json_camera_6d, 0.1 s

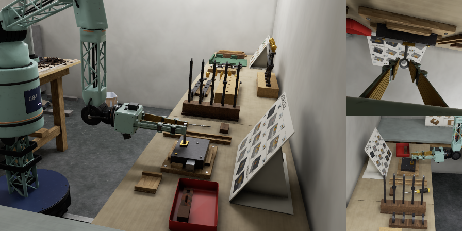R 27 44 1214, 98 17 -11, 16 -34 93, 37. Base. Camera 1362, 4 -93 -35
{"arm": {"position": [0.027, 0.044, 1.214], "rotation": [-0.121, 0.926, 0.358, 0.159, -0.338, 0.928], "gripper": 0.037}, "base": [0.000, 0.000, 0.000]}

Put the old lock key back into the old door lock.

{"arm": {"position": [0.026, 0.049, 1.216], "rotation": [-0.121, 0.926, 0.358, 0.159, -0.338, 0.928], "gripper": 0.000}, "base": [0.000, 0.000, 0.000]}
